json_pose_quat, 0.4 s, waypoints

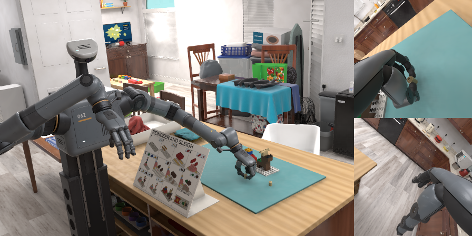R 495 -102 408, 0 0 -100, 100 0 0, 96, tips 17 -13 122, 29 106 123, 6 107 125, -18 107 121. L 451 574 28, 0 0 -100, -98 -20 0, 3, tips 17 -31 107, 25 -57 108, 6 -44 73, -13 -40 65. Base. Camera 1529 -655 862, -75 58 -30, 63 77 -8
{"right": {"position": [0.495, -0.102, 0.408], "rotation": [0.000, -0.707, -0.707, 0.000], "gripper": 0.096, "thumb": [0.017, -0.013, 0.122], "index": [0.029, 0.106, 0.123], "middle": [0.006, 0.107, 0.125], "ring": [-0.018, 0.107, 0.121]}, "left": {"position": [0.451, 0.574, 0.028], "rotation": [0.002, -0.775, 0.632, 0.002], "gripper": 0.003, "thumb": [0.017, -0.031, 0.107], "index": [0.025, -0.057, 0.108], "middle": [0.006, -0.044, 0.073], "ring": [-0.013, -0.040, 0.065]}, "base": [0.000, 0.000, 0.000]}

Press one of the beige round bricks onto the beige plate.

{"right": {"position": [0.495, -0.102, 0.409]}, "left": {"position": [0.448, 0.609, 0.092], "rotation": [0.000, -0.793, 0.609, 0.001], "gripper": 0.000, "thumb": [0.018, -0.039, 0.105], "index": [0.024, -0.049, 0.104], "middle": [0.006, -0.044, 0.069], "ring": [-0.013, -0.040, 0.061]}}
